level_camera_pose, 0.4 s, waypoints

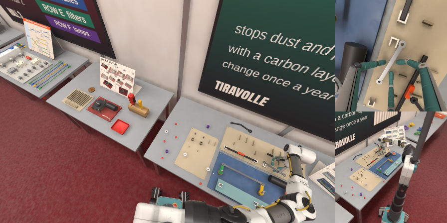R 794 1168 268, -1 100 -1, 62 1 79, 35, tips 0 -24 199, 20 12 199, -21 12 199. Base. Camera 1179, -1 83 55, 100 1 0
R699792317499600499562501579035t500500500i500500500m500500500 B500500500

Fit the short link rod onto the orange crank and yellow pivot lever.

R698793317499600500562501579035
